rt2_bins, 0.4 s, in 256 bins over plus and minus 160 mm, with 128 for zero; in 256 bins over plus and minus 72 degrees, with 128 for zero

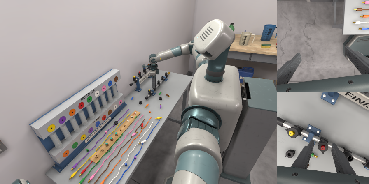R 510 -559 69, 0 0 -100, 18 -98 0, 51. L 397 601 261, 0 0 -100, 0 -100 0, 128. Base. Camera 76 613 876, 38 -73 -57, -91 -40 -9

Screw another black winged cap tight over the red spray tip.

0 128 128 128 127 127 128 218 128 128 128 128 128 128 0 128 128 128
